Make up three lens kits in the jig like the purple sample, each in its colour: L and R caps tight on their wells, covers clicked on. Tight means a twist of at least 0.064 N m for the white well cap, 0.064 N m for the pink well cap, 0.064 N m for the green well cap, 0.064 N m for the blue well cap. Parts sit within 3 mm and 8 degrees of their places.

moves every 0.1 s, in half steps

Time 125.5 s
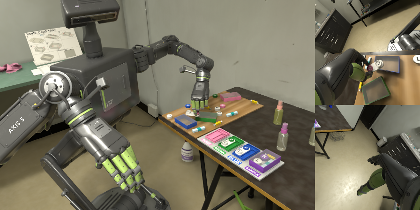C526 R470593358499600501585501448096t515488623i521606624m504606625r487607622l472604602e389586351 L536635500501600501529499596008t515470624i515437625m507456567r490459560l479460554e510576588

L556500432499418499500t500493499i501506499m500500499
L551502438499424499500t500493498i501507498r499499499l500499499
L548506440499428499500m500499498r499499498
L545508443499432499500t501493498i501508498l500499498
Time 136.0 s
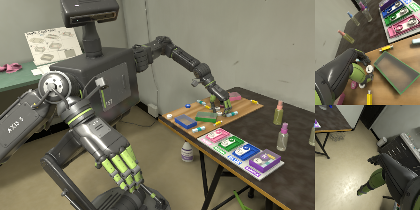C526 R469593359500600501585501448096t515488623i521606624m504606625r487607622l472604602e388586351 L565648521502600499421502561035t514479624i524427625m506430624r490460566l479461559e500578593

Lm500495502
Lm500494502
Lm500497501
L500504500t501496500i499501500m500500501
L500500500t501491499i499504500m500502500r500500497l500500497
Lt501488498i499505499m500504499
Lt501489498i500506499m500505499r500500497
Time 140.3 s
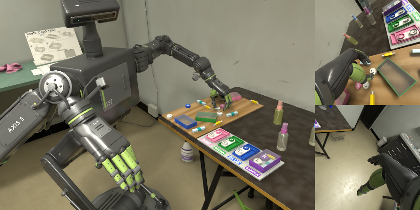C526 R470593359499600501585501448096t515488623i521606624m504606625r487607622l472604602e388586351 L564641520501600500418501557035t515478625i524428625m506428625r490460566l479461559e499577593

hold
hold
L501500499
hold
hold
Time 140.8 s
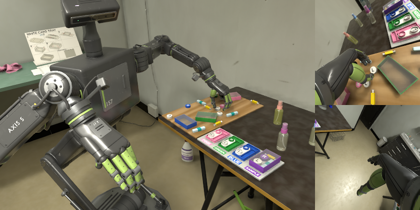C526 R470593359499600501585501448096t515488623i521606624m504606625r487607622l472604602e388586351 L565641521501600500418501557035t515478625i524428625m506428625r490460566l479461559e498576593

hold
hold
L500498497500502500500
hold
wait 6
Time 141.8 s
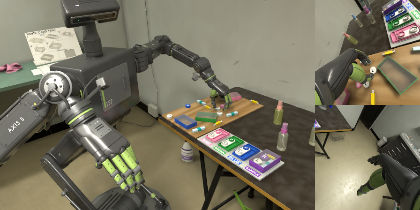C526 R470593359499600501585501448096t515488623i521606624m504606625r487607622l472604602e388586351 L565641520501600500418501558035t515478625i524428625m506428625r490460566l479461559e498576593

L500508500
L500518500
L500528500
L500530500
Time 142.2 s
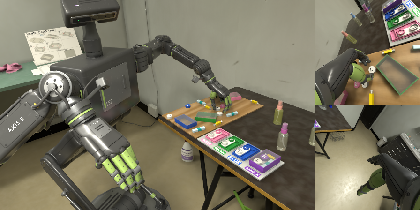C526 R470593359499600501585501448096t515488623i521606624m504606625r487607622l472604602e388586351 L565644520501600500418501558035t515478625i524428625m506428625r490460566l479461559e499576593

L501524501
L500518500
L501512499
L499508499m501498500
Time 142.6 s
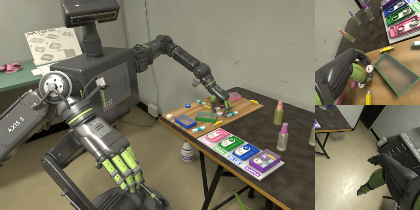C526 R470593359499600501585501448096t515488623i521606624m504606625r487607622l472604602e388586351 L565648520502600499418502558035t515478625i524428625m506430625r490460566l479461559e501576592

L499506499501502501500
Lm501497501
Lm501497501
L499506499m501496502
Lt500498499m500497501
L499502499t500494499i500502500m500500501r500500499
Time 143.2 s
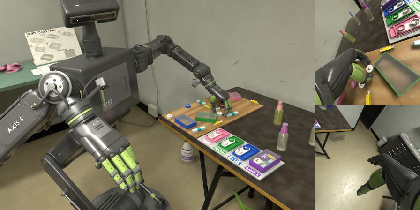C526 R470593359499600501585501448096t515488623i521606624m504606625r487607622l472604602e388586351 L565648521502600499419502558034t515478625i524428625m506429625r490460566l479461559e500576592

L499500499t501490498i499504499m500503499r500500497l500500498
Lt501488498i499505499m500504499l501500497
Lt501490498i499505499m500505499r500500497
Lt500493498m500504499r500500497l501499497
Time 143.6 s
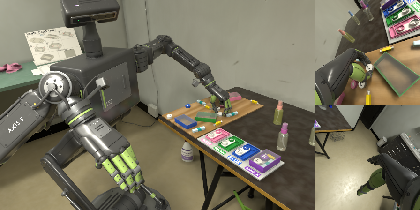C526 R470593358499600501585501448096t515488623i521606624m504606625r487607622l472604602e388586351 L565648520501600500419501558022t516468623i523431624m506432624r490460563l479461557e501576592

Li500505499m500505499r500500497
Lt499499500i500502500m500502500r500500497l500500498
Lr500499498l500499498
Lm500501500
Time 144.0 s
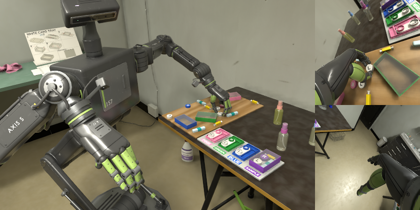C526 R470593359499600501585501448096t515488623i521606624m504606625r487607622l472604602e388586351 L565648520501600500419501559023t515470623i523432625m506433624r490460560l479460554e501576592

Lt501496499m500502500l500499500
L500500500
L501492499
L501482499
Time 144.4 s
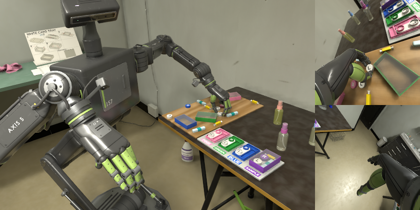C526 R470593359499600501585501448096t515488623i521606624m504606625r487607622l472604602e388586351 L565648521501600500419501559022t516469623i523432625m506433625r490459559l479459554e501576592

L501470499i500502500
L499460499t500498500i500502500m500502499e484510504
L499454493t500497500i500502500r499499500e492510503
L501456482500498500500t499502502i500503501m500503501r500501507l500502506
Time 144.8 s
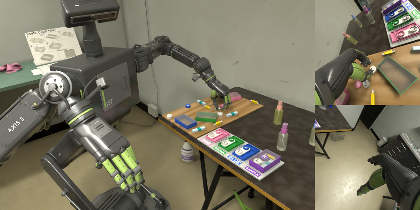C526 R470593359499600501585501448096t515488623i521606624m504606625r487607622l472604602e388586351 L565640520501600500419501558015t516465623i523435625m506435624r490459560l479459554e498577593

L501466453500496500500t499502502
L502476424500494500500t499501501i500503500m500503501r500501505
L502488393501492501500t499497500i500505500m500505500
L501494408500492500500t500496500i500505500m500505500
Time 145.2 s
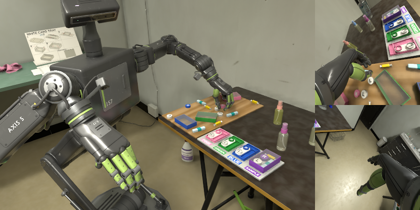C526 R470593359499600500585501448096t515488623i521606624m504606625r487607622l472604602e388586351 L565635505501600500416500555013t515466624i523438625m506439625r490460566l478461560e511576587

L500498455t500496500i500505500m500505500
Lt500496500i500505500m500505500
Lt500496500i500505500m500505500
Lt500496500i500505500m500505500
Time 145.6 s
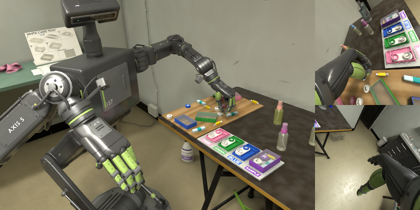C526 R470593359499600501585501448096t515488623i521606624m504606625r487607622l472604602e388586351 L565635499501600500415501553001t515461624i523444626m506446625r490460566l478461560e516575583

Lt500496500i500505500m500504500
hold
L500498500t500502500i501498500m501497500
L500496500t500511501i502485502m501487501
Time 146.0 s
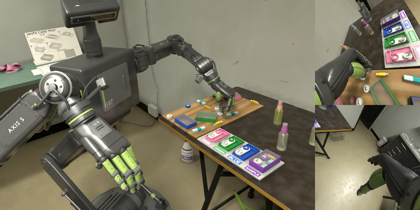C526 R470593358499600501585501448096t515488623i521606624m504606625r487607622l472604602e388586351 L565635499501600500415501553000t515459625i524448626m506448626r490460566l478461560e516575584

L500494500t500518500i501481501m500481500
L500494500t500517500i500484499m500484500
Li499492498
L500496500
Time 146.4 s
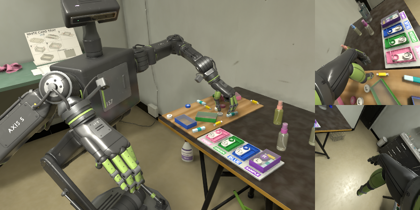C526 R470593358499600501585501448096t515488623i521606624m504606625r487607622l472604602e388586351 L565634499501600500415501553033t515477625i524429626m507429626r490460566l478461560e516575584

Li499499500
hold
hold
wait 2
L500500506500508500500i500499500m500499500
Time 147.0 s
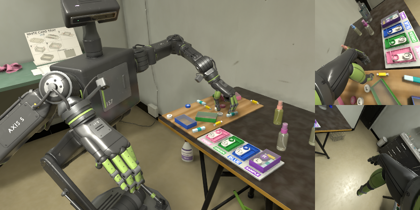C526 R470593358499600501585501448096t515488623i521606624m504606625r487607622l472604602e388586351 L565634499501600500415501553035t515479625i523428626m507429626r490460566l478461560e516575584

L499502516500520500500
L499508530500536500500
L500514542500550500500
L502518549500558500500
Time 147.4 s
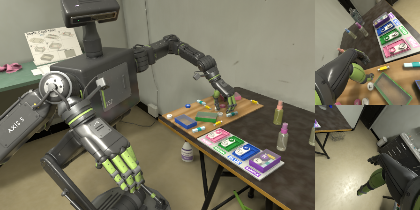C526 R470593358499600501585501448096t515488623i521606624m504606625r487607622l472604602e388586351 L565635504501600500427500569036t515479625i524427626m507428626r490460566l478461560e510576588

L502518549500560500500
L502518549500560500500
L500516548500560500500
L500514542500554500500
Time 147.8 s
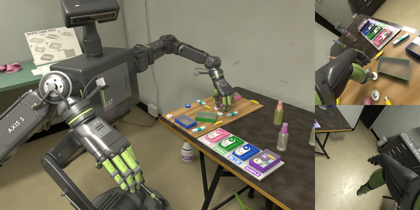C526 R470593359499600501585501448096t515488623i521606624m504606625r487607622l472604602e388586351 L565639515501600500463500593036t515479625i524427626m507428626r490460566l478461560e506576590

L499508527500538500500
L500502514500522500500
L499498504500510500500
L500498500
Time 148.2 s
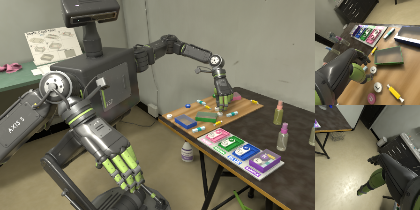C526 R470593359499600501585501448096t515488623i521606624m504606625r487607622l472604602e388586351 L565641520501600500486500599036t515479625i524427626m507428626r490460566l478461560e507576589

hold
hold
hold
L499508499501500499500
L499518499
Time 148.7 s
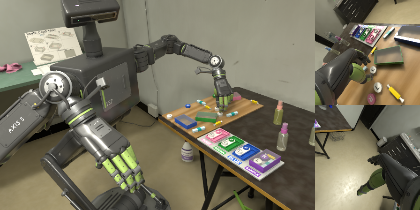C526 R470593359499600501585501448096t515488623i521606624m504606625r487607622l472604602e388586351 L565642520501600500487500599036t515479625i524427626m507428626r490460566l478461560e508576589

L499526499
L500528500
L500524500
L500516500
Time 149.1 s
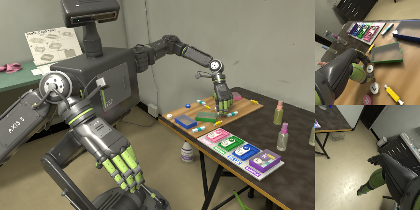C526 R470593359499600501585501448096t515488623i521606624m504606625r487607622l472604602e388586351 L565648520501600500487500599036t515479625i524427626m507428626r490460566l478461560e509576588

L500510500
L500506500
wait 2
L500502500
hold
L500504500m499499500
hold
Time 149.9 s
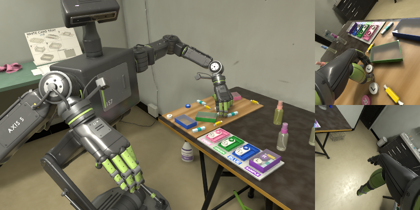C526 R470593359499600501585501448096t515488623i521606624m504606625r487607622l472604602e388586351 L565649520501600500487500599036t515479625i523428626m506428626r490460566l478461560e509576588

hold
L500502500t500496499i500502499m500502499
L500500500t500491498i500505499m500505499r500499498l501499498
Lt501486497i500507499m500507498r500500497
Lr500500497l501500497
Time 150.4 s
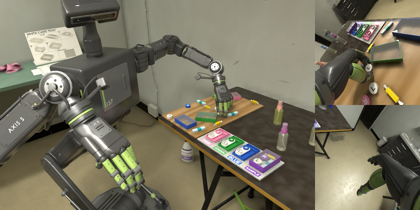C526 R470593359499600501585501448096t515488623i521606624m504606625r487607622l472604602e388586351 L565649520501600500487500599023t516470623i524432625m506432624r490460564l479460558e510576588

L499498499t501492498i499505499m500504499r500500497l501500497
Lt500493499i499505499m500504499r500500497
Li499505499m500505499r500500497l500500498
Lt500492498i500506499r500500497l500500498
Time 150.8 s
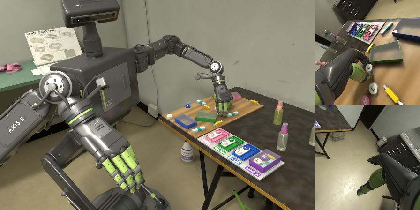C526 R470593359499600501585501448096t515488623i521606624m504606625r487607622l472604602e388586351 L565649520501600500487500599022t515470623i523433625m506433624r490460561l479461555e509576588

L500496500l500500498
L500490500t500491498m500505499r500499497l500499498
L500480500l500499498
L501468499
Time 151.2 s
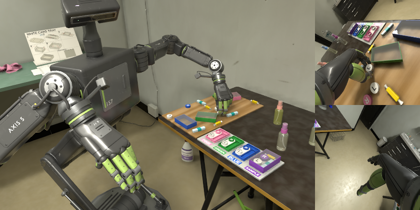C526 R470593359499600501585501448096t515488623i521606624m504606625r487607622l472604602e388586351 L565646520501600500487500599022t515470624i524433625m506434625r490459557l479460552e509576588

L500460497t501490498i499506499r499499499l500499499
L499456493500498500500
L500456483500494500500
L501464453500484500500t501489497m500505499r500499499l500499499
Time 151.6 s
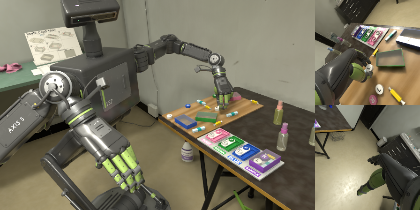C526 R470593359499600501585501448096t515488623i521606624m504606625r487607622l472604602e388586351 L565638517501600500483500599022t515470624i524434625m506434625r490458557l478459552e507576589

L501476425500472500500
L501488402500462500500
L501496391500458500500
L499500384499456501500
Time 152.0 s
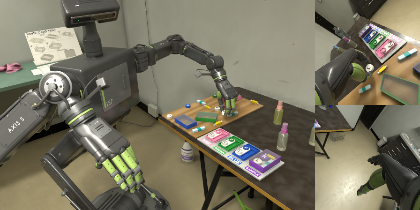C526 R470593359499600500585501448096t515488623i521606624m504606625r487607622l472604602e388586351 L565636496501600501457499590021t515470624i524434625m506434625r490458556l478458551e516575584

Re500498500 L499498384497456500500e577494436
L501498385499454499500e583492422
Re500502500 L501498377500450500500e590504395
L501504368500446500500e591512368
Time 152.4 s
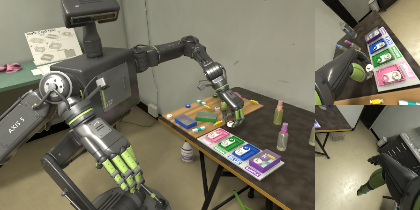C526 R470593358499600501585501448096t515488623i521606624m504606625r487607622l472604602e389586351 L565636470500600501429500571021t515470624i524434625m506434625r490458556l478458551e534575566

L501508366499446499500
L502512376499450499500
L498518400499460499500
L498520425499470499500
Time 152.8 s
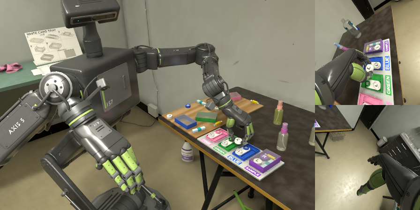C526 R470593358499600501585501448096t515488623i521606624m504606625r487607622l472604602e389586351 L565639446501600500410500544021t515470624i524434625m506434625r490458556l478458551e548579536

L498520459499482499500
L500518483500492500500
L500514497500496500500
L500508500
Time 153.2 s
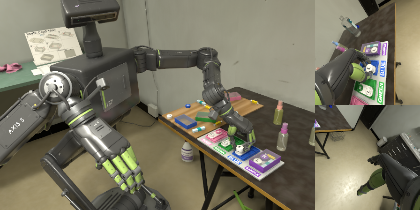C526 R470593358499600501585501448096t515488623i521606624m504606625r487607622l472604602e389586351 L566643441501600500407500538021t515470624i524434625m506434625r490458556l478458551e549582527

hold
L500500503
hold
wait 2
Lt502489497m500506498r500499500
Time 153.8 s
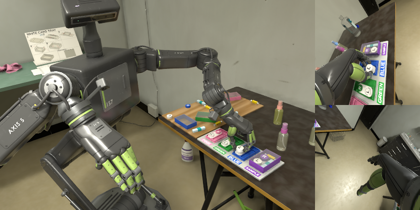C526 R470593358499600501585501448096t515488623i521606624m504606625r487607622l472604602e389586351 L566643441501600500407501538021t515470624i524434625m506434625r490458556l478458551e549582527

hold
L499496504
L497496506
hold
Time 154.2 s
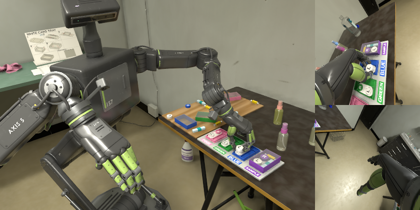C526 R470593358499600501585501448096t515488623i521606624m504606625r487607622l472604602e389586351 L565643442501600500407501538021t516470624i524434625m506434625r490457556l478458551e549582527

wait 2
L501500501
L503502503499502501500
L500502503
L500504503
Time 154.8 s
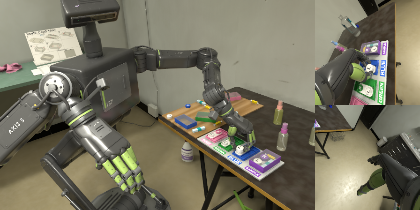C526 R470593358499600501585501448096t515488623i521606624m504606625r487607622l472604602e389586351 L566644442500600500408500539021t516470624i524434625m506434625r490457556l478458551e549582528

L499506501
L499510501
L499508501
L500506503
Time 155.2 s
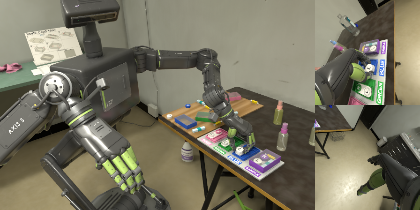C526 R470593358499600501585501448096t515488623i521606624m504606625r487607622l472604602e389586351 L566645442500600500408500539021t516470624i524434625m506434625r490457556l478458551e549583528

hold
L500502503
hold
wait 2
L499502501500534500500t500485496i498508498m500506498e499486521
